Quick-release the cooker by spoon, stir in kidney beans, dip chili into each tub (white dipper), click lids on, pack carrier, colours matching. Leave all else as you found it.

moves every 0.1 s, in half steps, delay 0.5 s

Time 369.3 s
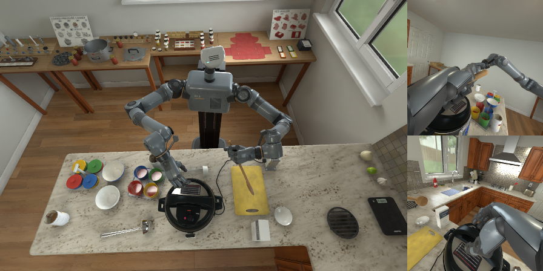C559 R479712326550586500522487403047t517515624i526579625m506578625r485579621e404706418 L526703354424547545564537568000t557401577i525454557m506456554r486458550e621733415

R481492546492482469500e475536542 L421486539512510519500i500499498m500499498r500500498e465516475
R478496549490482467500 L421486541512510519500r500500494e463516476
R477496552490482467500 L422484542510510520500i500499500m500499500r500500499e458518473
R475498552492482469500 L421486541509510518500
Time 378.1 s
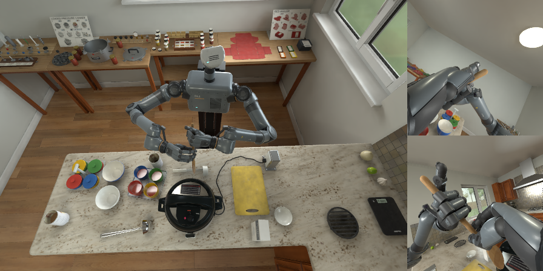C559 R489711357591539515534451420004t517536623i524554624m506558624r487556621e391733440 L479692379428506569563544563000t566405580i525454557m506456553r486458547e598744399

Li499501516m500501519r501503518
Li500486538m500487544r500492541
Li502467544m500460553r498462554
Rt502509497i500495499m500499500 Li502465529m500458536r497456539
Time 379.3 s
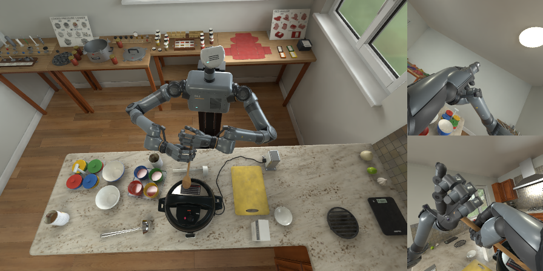C559 R489711357591539515534451420000t516543622i524552624m506554623r487553620e391733440 L479692379427506569563545563000t566405580i527420604m506417610r484422605e598744399

R497510493i499491497r500498500 L502502499499502503500
R497510493r500497499 L506504500497504508500
R498510494 L509506501494506513500
R498510494r500497499 L509504501494508513500
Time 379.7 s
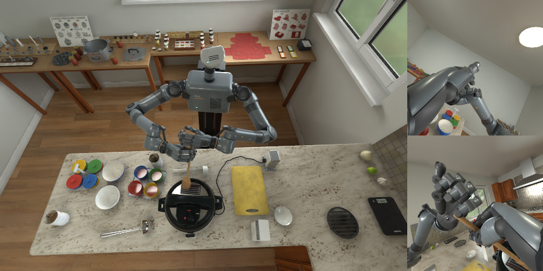C559 R489712356591539515534451420000t516541623i524552624m506552624r487550621e391733440 L479692379427506569563545563000t566405580i527419605m506415611r484421606e598744399

R498510494 L508506499494508513500
R497510493r500498499 L508506499494508513500
R497510493 L508506499495506510500
R498508494 L504508499496504506500
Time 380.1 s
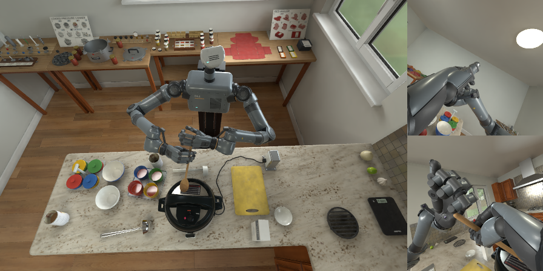C559 R488714355591539515534451420000t516543622i524551625m506552623r487548621e392735439 L480693379428505570563548561000t566405580i527419605m506415611r484421606e597746400

R500508496 L500510496497502503500
R500508496r500504500 L500510496499502503500
R498508494 L500510496499502503500
R496508495 L500508494
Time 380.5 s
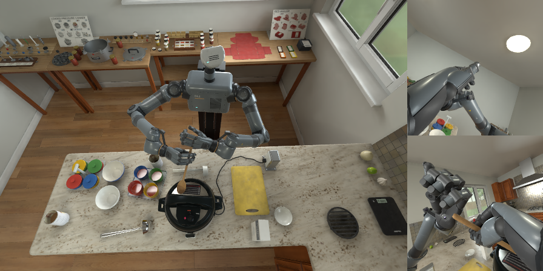C559 R487716354591539515534451420000t516543622i524551625m506552623r487546620e392736439 L482694379432501573561557556000t566405580i527419605m506415611r484421606e591754402

R499506496 L497508493
R499506496 L498510494
R499506496 L498510494
R499506496 L498510494
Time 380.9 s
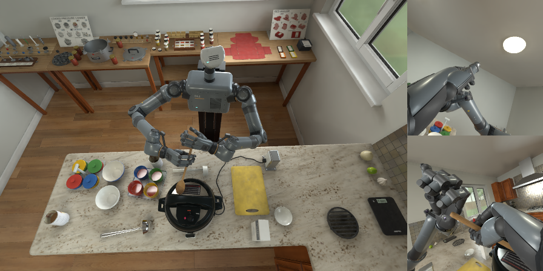C559 R487718352591539515534451420000t516543622i524551625m506552623r487548620e393738438 L483696378433501575560559553000t566405580i527419605m506415611r484421606e588757402

R499504496 L498508494
R499506496 L497510493
R499506496 L497510493
R499506496 L498510494
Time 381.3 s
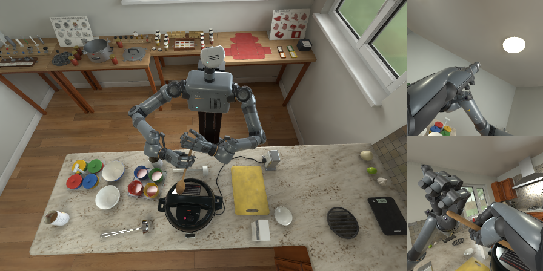C559 R487719351591539515534451420000t516543622i524551625m506552623r487550620e393739438 L482698376433501575560560553000t566405580i527419605m506415611r484421606e587758403

R499504496 L498508494
R499504496 L498508494
L498510494
L498510494
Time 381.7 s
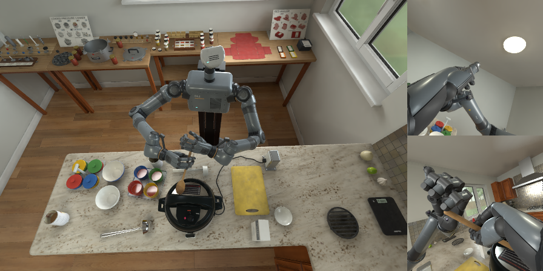C559 R487721351591539515534451420000t516543622i524551625m506552623r487550620e394740437 L482700375433500575560560553000t566405580i527419605m506415611r484421606e586759403

L498508494
L498508494
L499506496
hold
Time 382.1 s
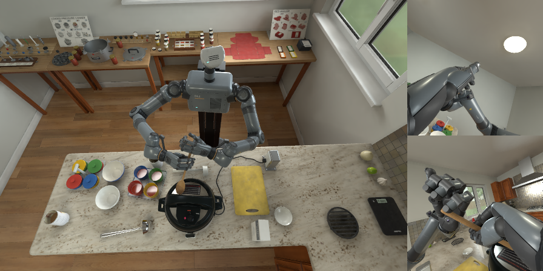C559 R486722350591539515534451420000t516543622i524551625m506552623r487550620e394740437 L481702374433501575560560553000t566405580i527419605m506415611r484421606e585760403

hold
hold
hold
L502500499
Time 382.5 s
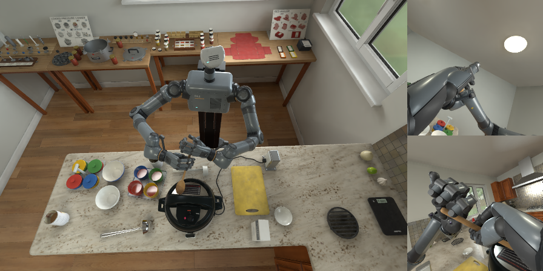C559 R486722350591539515534451420000t516543622i524551625m506552623r487550620e394740437 L481704372433500575560560553000t566405580i527419605m506415611r484421606e584760403

L503500501
hold
hold
hold
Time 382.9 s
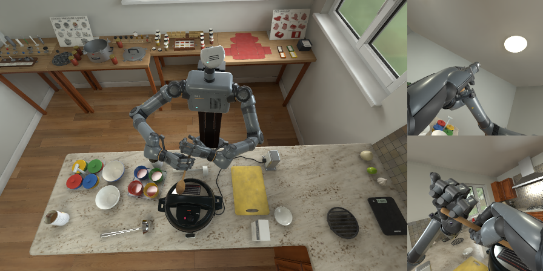C559 R486722350591539515534451420000t516543622i524551625m506552623r487550620e394740437 L481704372433501575560560553000t566405580i527419605m506415611r484421606e584760403

R500502500t503512496 L501502497499502503500
R499504496 L501508497495502504500
R497506493 L501510497495502504500
R497506493m500497499 L499510496495502504500
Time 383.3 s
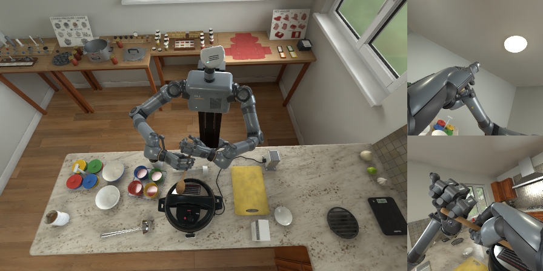C559 R486722350591539515534451420000t516543622i524551625m506552623r487550620e394740437 L481704372433501575560560553000t566405580i527419605m506415611r484421606e584760403

R498506494 L500510496495502504500
R496506495 L501510497493502505500
R496508495 L501510497493502505500
R497506493t503513495i499491496 L499512498495502504500
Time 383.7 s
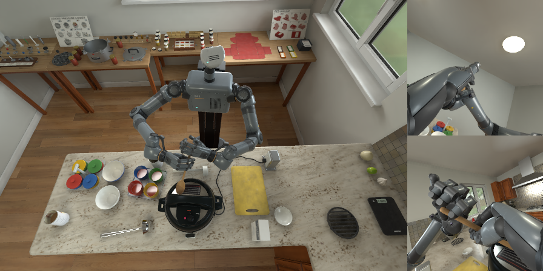C559 R486722349591539515534451420000t516543622i524551625m506552624r487550620e395741437 L481705372434501575560562551000t566405580i527419605m506415611r484421606e583761403

R497506493 L499512496495502504500
R498506494 L500510496495502504500
L500508496495502504500
L500510496493502505500
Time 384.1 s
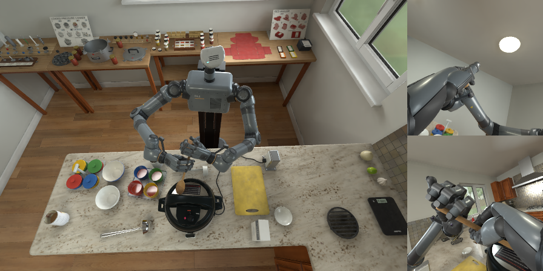C559 R485724348591539515534451420000t516543622i524552625m506552624r487550620e395742436 L481707371435502576558566548000t566405580i527419605m506415611r484421606e581763404

L501508497
hold
hold
Li500503499m500503498r500503498
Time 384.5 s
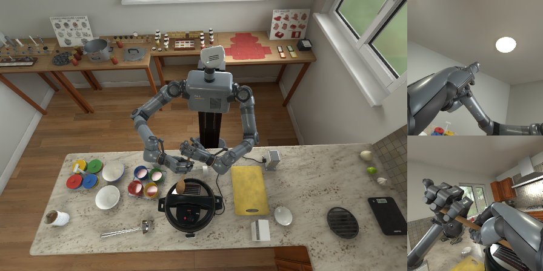C559 R485725347591539515534451420000t516543622i524551624m506552624r487550620e396743436 L481710370436503577557569545000t566405580i527419605m506415611r484421606e578764404

Li499513493m500514492r501513492
R500500500 Li499513493m500514492r501513493
Li499512492m500513492r501513492
Li499510491m500511490r501511491
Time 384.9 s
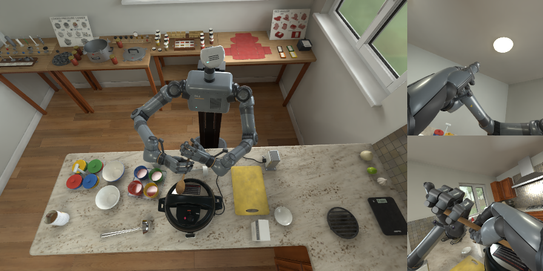C559 R485725347591539515534451420000t516543622i524551624m506552624r487550620e396743436 L482711370436504577556571543000t566405580i527419605m506415611r484421606e576764404

Li499509491m500510490r501509490
Li500507490m500509489r500507489
Li500506490m500507489r500506489
Li500506490m500507489r500506489
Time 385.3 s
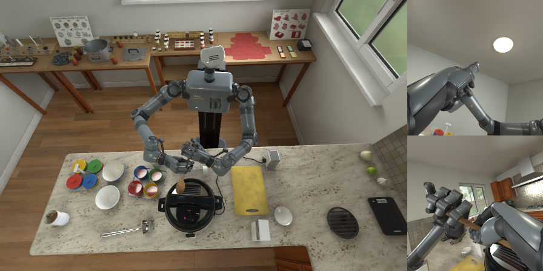C559 R485725347591539515534451420000t516543622i524551624m506552624r487550620e396743436 L482711370436504577556571543000t566405580i526431598m506429603r485434598e576764404

Li500507489m500507488r500506489
Li500506489m500507488r500506488
Li500500499m500500499r500501499
Lt499500500i500499500m500499500r500499500
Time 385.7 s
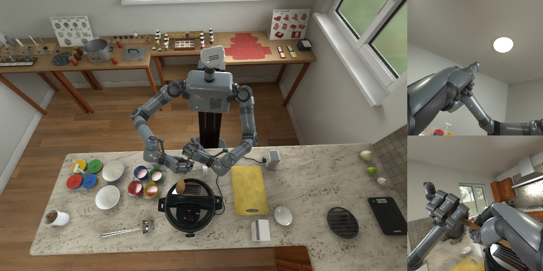C559 R485725347591539515534451420000t516543622i524551624m506552624r487550620e396743436 L482711370436504577556571543000t566405580i526442585m506442590r486445585e576764404

Lt498499499i500500499m500500499r500500499
Lt497498499i500500498m500500498r500500499
Lt496498499i500500498m500500497r500500498
Lt495498499i500500498m500500497r500500498
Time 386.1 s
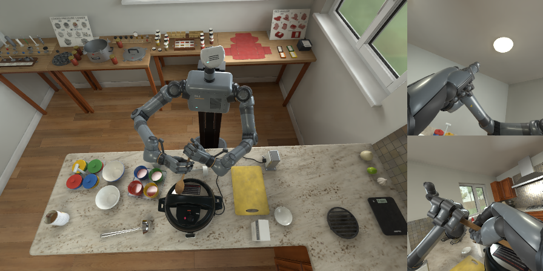C559 R485725347591539515534451420000t516543622i524551624m506552624r487550620e396743436 L482711370436504577556571543000t566405580i525450572m506450575r486453570e576764404

Li500500497m500500496r500500497
Lt497499499i500500497m500500497r500500497
Lt497499499i500500497m500500497r500500497
Li500500497m500500497r500500497
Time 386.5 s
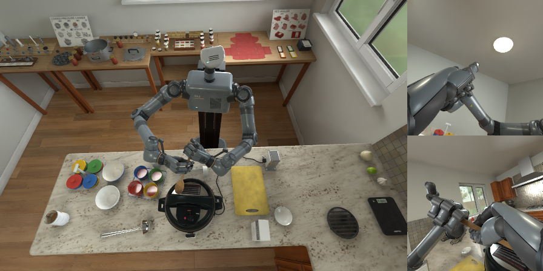C559 R485725347591539515534451420000t516543622i524551624m506552624r487550620e396743436 L482711370436504577556571543000t564403579i525449572m506449575r486452571e576764404

Li500500497m500500497r500500497
Rt502507497i500496498m500501500r500504501 Li500500497m500500497r500500497
Rt501492500i501510501m500512501r499512501 Li500500497m500500497
Rt501477501i502521501m500518501r498523501 Li500500497m500500497r500500497
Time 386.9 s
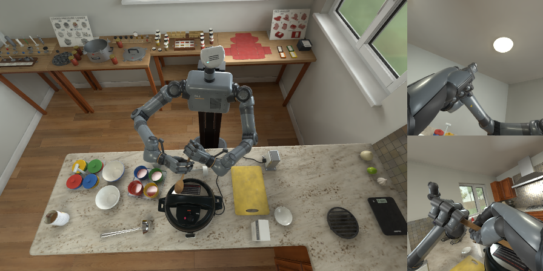C559 R485725347591539515534451420000t516543622i524551624m506552624r487550620e396743436 L482711370436504577556571543000t559401578i525449568m506449570r486452567e576764404

Rt501474502m500520501r498517500 Lm500500497
Ri501516499m500514500 Li500500497m500500497r500500498
Rt500492500i501508499m500508500r499508500 Lm500499497r500500497
Li500499497m500499497
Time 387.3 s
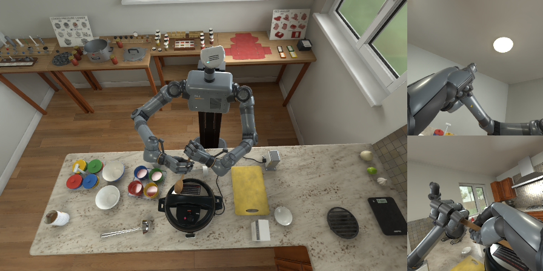C559 R485725347591539515534451420000t516543622i524552624m506553624r487552621e396743436 L482711370437504577556571542000t557401577i525450565m506449567r486452564e576764404

Li500499497m500499497
Rr500501500 Lm500499497r500500497
Li500499497m500499497
R485496495t500499500i500501500m500501500r500501500 Li500499497m500499497
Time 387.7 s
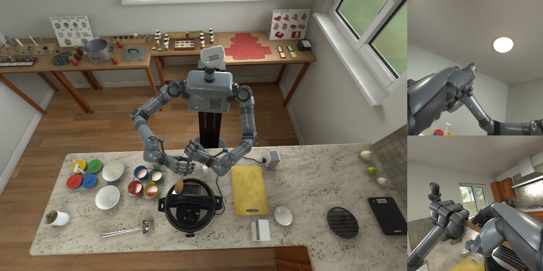C559 R485725347591539515534451420040t517518624i526574625m506575625r485572621e396743436 L482711370436504577556571543000t557401577i525451563m506451564r486452562e576764404

R465490487 Li500499497m500499497r500499497
R451484484t500498500i500501500m500501500e496488500 Li500499497m500499497
R446478482r500501500 Li500499497m500499497r500499497
R442474481t500499500 Lm500499497r500499497
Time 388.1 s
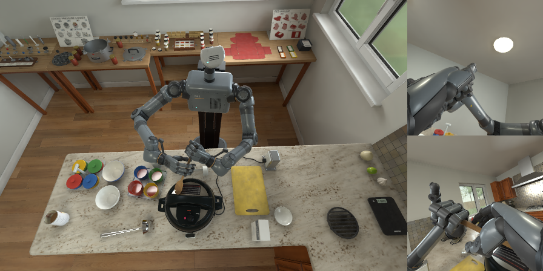C559 R485725347591539515534451420043t517517624i526577625m506577625r485577621e396743436 L482711370436503577556571543000t557401577i525452561m506452562r486453560e576764404

R442472483 Lm500499497
R459476488 Li500499498m500499497r500499497
Lm500499497
Lm500499497r500499497
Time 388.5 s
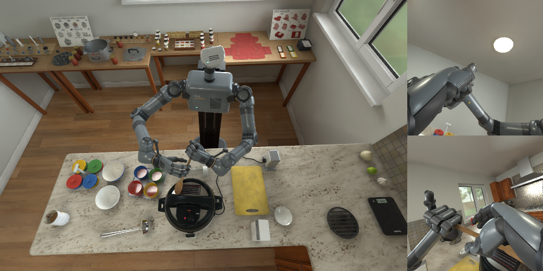C559 R477722344591539515534451420046t517516624i526578625m506578625r485578621e396742436 L482711370436503577556571543000t557401577i525453558m506454559r486454558e576764404

L501498502m500499497
Rt500501500 Lr500499497
R507500502501498508500
R516498503500492522500i500499500m500499500r500499500 Lm500498499r500499497
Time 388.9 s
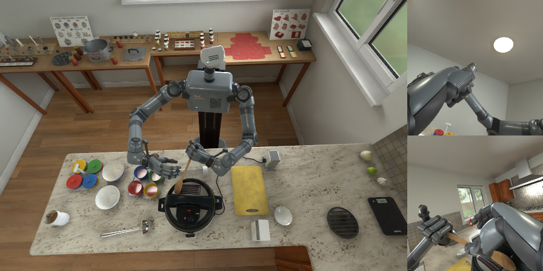C559 R467717341591539514534451420046t517515624i526578625m506578625r485578621e396739434 L481711370436503577556571543000t557401577i525454557m506455556r486455556e576764404

R520494503498490529500
R522494502498490529500t500501500 Lr500499497
R525494503498490529500
R523494504498490529500i500499500m500498500r500499500 Lr500499497
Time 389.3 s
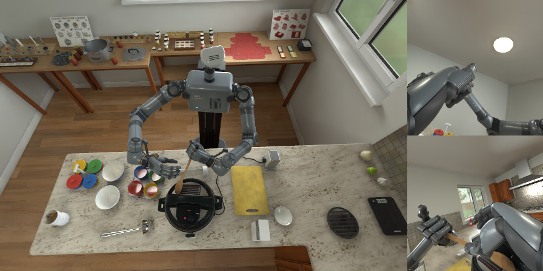C559 R467717341591540515535451420046t517516624i526578625m506578625r485578621e396739434 L482711370436503577556571543000t557401577i525454557m506456554r486456554e576764404

R523496504499490526500t500503500m500499500r500498500
R524498506498490524500t500501500m500499500r500499500
R524506506499494520500r500497500 Lr500499497
R524514506498498511500t500505500i500497500m500498500r500494500
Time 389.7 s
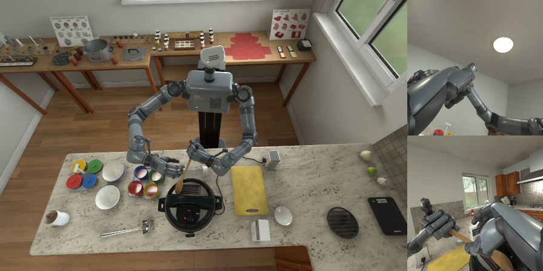C559 R471717341580557520549459423044t517516624i526577625m506577625r485578621e396733430 L482711370436504577556571543000t557401577i525454556m506456554r486457552e576764404

R523522509500498504500t500503500m500496500r500497500e497498503
R521524511t500504500i500495500m500495500r500497500e496504506 Lr500499497
R514516508i500499500m500499500
Rt499500500m500499500
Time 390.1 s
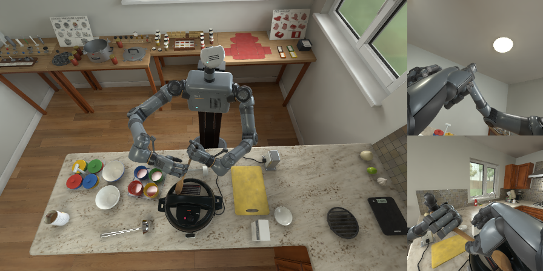C559 R475717343566571525562468428042t517518624i526576625m506576625r485576621e399726424 L481711370437504577556571542000t557401577i525454556m506456554r486457551e576764404

Rt500502500i500499500m500499500 Lt502501501
Rt501508498i500495499m500496499 Lt505502501
Rt500502500i500497500m500498500r500499500 Lt507503502
R502502499t500501500i500500501r500497500 Lt508503502
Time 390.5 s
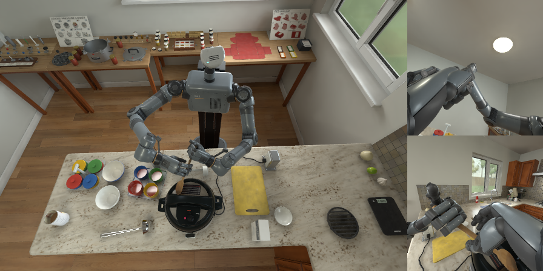C559 R480722344563573526564471429034t517522624i526572625m506572625r485572621e399725424 L481711370437504577556572542000t557401577i525455556m506456554r486458549e576764404

R503504501t500504500i500499500m500499500r500494500
Rt500501500i500498500m500497500r500497500
Rt500503500i499495500m500495500r501494500
Rt500502500m500495500r500494500
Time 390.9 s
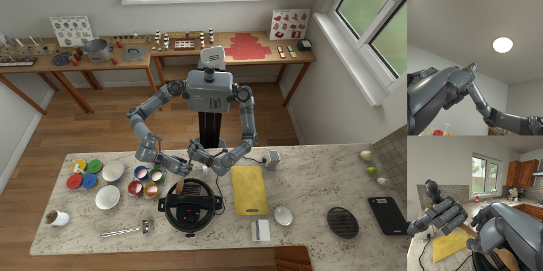C559 R480722345563573526563471429027t517526623i526570624m506569624r485571621e399726424 L481711370437504577556572542000t560402578i525455556m506456553r486458549e576764404

Rt500503500i500495500m500495500
Rt500503500i499494500m500495500r501494500
Rt500503500m500495500r501494500
Rt500503500i499494500m500495500r500499499
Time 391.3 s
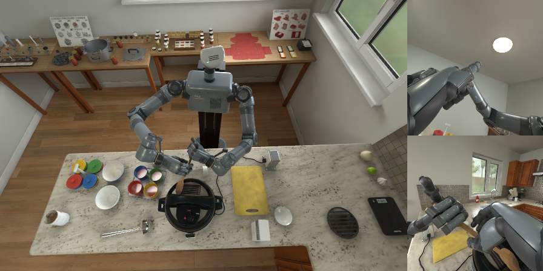C559 R481723345563573526563471428024t517528623i525568625m506567625r486566621e399726424 L481711370437504577556572542000t569406580i525455556m506456553r486458549e576764404

Rt499503501i499494500m500500499
R501502502t499503500i499494499m500501499r500501499
Rt500505500i500499499
Rt501505498i500494498m500497499
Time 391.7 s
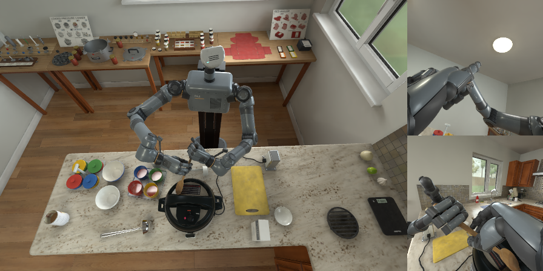C559 R481723345563573526563470428014t517531623i525562625m506561625r486560622e399726424 L481711370437504577556572542000t569406580i525455556m506456553r486458549e576764404

Rt502511496i499490497m500495499r500499500
Rt502517493i499486495m500493498r500497499
Rt502517494
hold
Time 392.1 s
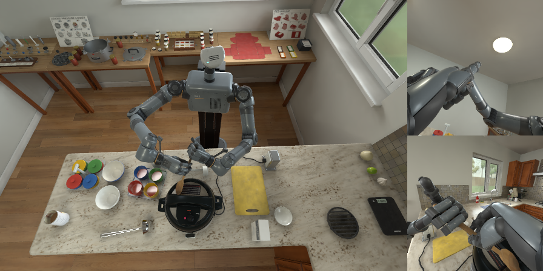C559 R481723345563573526563470429009t516533624i524558625m506561624r486560621e399726424 L481711370437503577556572542000t569406580i525455556m506456553r486458549e576764404

hold
Lt500501500i500499499m500499499r500499499
Lt500501500i500501513m500502515r501503515
Li500488536m500490541r500493539
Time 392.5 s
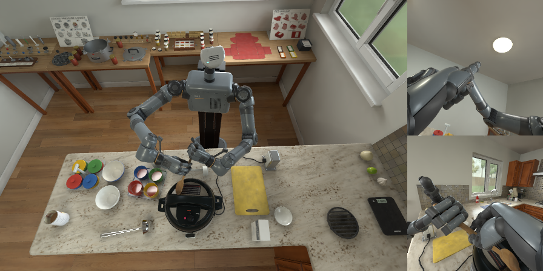C559 R481723345563573526563470428007t517535623i524558625m506559624r486559621e399726424 L481711370437503577556572542000t569406580i525455556m506456554r486458549e576764404

Lt499499500i502464546m500465553r498464553
Li503461533m500458539r498465538
Li502475512r498475516
Li501492502m500486503r499488504
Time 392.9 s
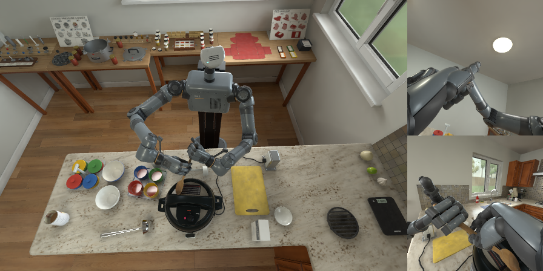C559 R481723345563573526563470429006t517535623i524557625m506559624r486559621e399726424 L481711370437503577556572542000t568406580i525455556m506456554r486458549e576764404

Lm500495501
L503498497
L511492485r500498500
L520486473e506482487
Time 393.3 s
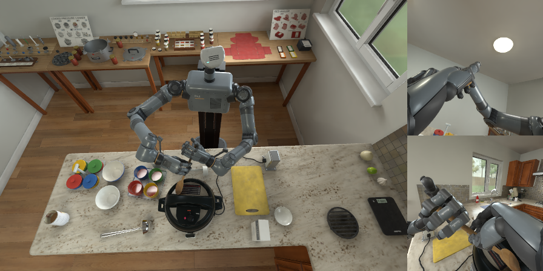C559 R481723345563573526563471429006t516535623i524557625m506559624r486559620e399726424 L482711370436504577556571543000t568405580i527422604m506423609r485430603e576764404

L524484467
L527484464
L531482458
L536482454
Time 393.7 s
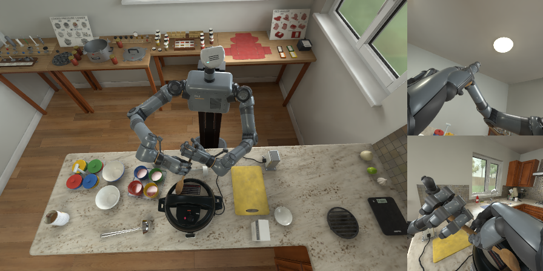C559 R481723345563573526563471429006t516535623i524557625m506559624r486559620e399726424 L482711369436504577556571543000t567405580i527419605m506415611r484422606e576764404

L539480451
L535484457
L519490476
hold
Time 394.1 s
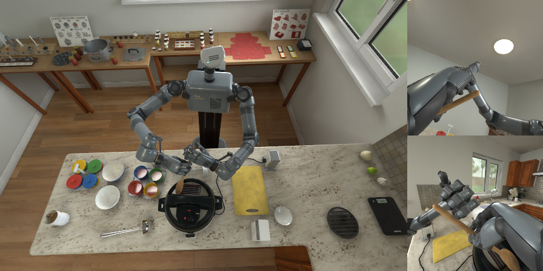C559 R481723345563573526563471429006t516535623i524557625m506559624r486559620e399726424 L487708362436504577556571543000t567405580i527419605m506415611r484421606e577760401

hold
L498500501
Rt504517494 L500500500
R501492502 L515500499500496500500
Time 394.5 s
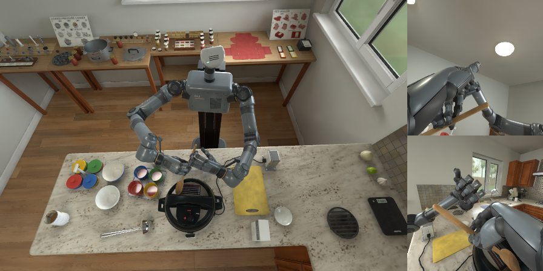C559 R481723345563573526563471429006t516535623i524557625m506559624r486559620e399726424 L495704352436504577556571543000t567405580i527419605m506415611r484421606e576754397

R502468510 L556502500499482496500
R501446519 L594504501496472491500e592516540
R495440527497502499500 L613502504496468489500e604510548
R478448532495504498500 L615500504496468489500e595506554
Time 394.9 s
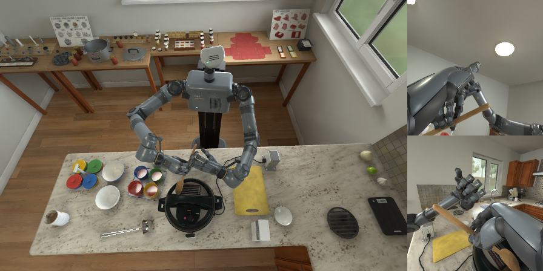C559 R481723345563573526563470429006t516535623i524557625m506559624r486559620e399726424 L495704352436504577556571543000t567405580i527419605m506415611r484421606e576754396

R443466541492508495500 L608502502496468489500e585504560
R409478547488512492500 L601502502496468489500e579498562
R394488553486514492500 L599502503494468489500e571496563
R393490556486516492500 L602502504494468489500e565492563
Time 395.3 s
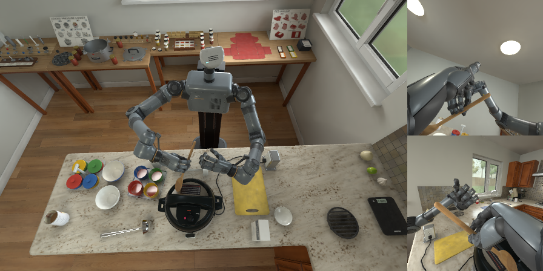C559 R480716347563573526563470428006t517535623i524557625m506559624r486558620e398724425 L508705351426508567552569549000t567405580i527419605m506415611r484421606e587756401

R398490558488516496500 L608504502496470489500
R402488557488516502500e476494607 L610504501496470489500
R402486557491518510500e489504594 L610504501496468489500e525494533
R397488556494520513500 L605502501496468489500e539486562
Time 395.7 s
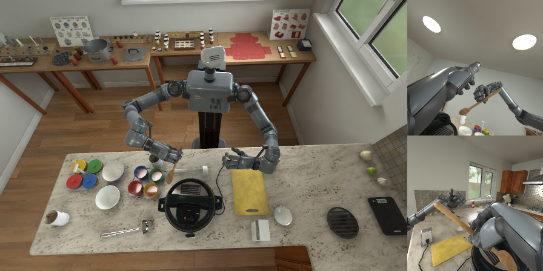C559 R467709355568572516557463426006t517535623i524557625m506559624r486558620e390722437 L531706350413516546544567559000t567405580i527419605m506415611r484421606e606757414

R395488557497520516500 L603504500496468489500
R397488556501522521500 L601504502496468489500
R398490553505522524500 L603504502496468489500
R398494547509522524500 L605504501496468489500e518490549
